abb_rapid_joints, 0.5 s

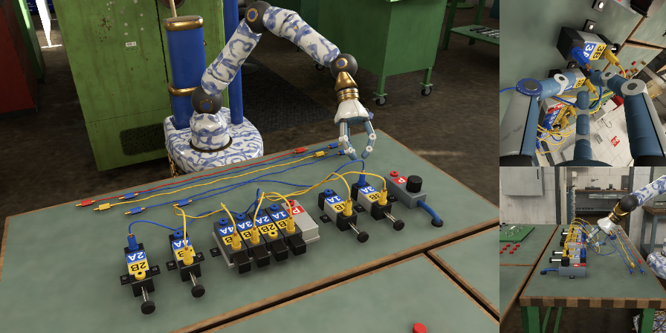R joints -70 30 -43 92 -17 39 57, 587 259 120, 63 -18 -76, 76 -10 65, 22, tips 0 -19 147, 16 10 147, -16 10 146. Torso joints 431. Base. Camera 1383 -368 701, -79 31 -53, 39 92 -3
MoveAbsJ [-70.1,30.1,-42.7,92.0,-17.5,39.4,57.0], vmax, fine, tool0;
g_MoveTo 21.8;
Set_thumb [0.0,-18.8,146.6];
Set_index [16.2,9.8,146.8];
Set_middle [-16.2,9.9,146.2];
Set_torso [430.7];
Set_base [0.0,0.0,0.0];

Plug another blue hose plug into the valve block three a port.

MoveAbsJ [-57.6,22.9,-32.7,93.3,-15.0,49.9,24.8], vmax, fine, tool0;
g_MoveTo 22.4;
Set_thumb [0.0,-18.9,146.6];
Set_index [16.0,9.8,146.9];
Set_middle [-16.2,10.0,146.1];
Set_base [0.0,-0.1,0.0];
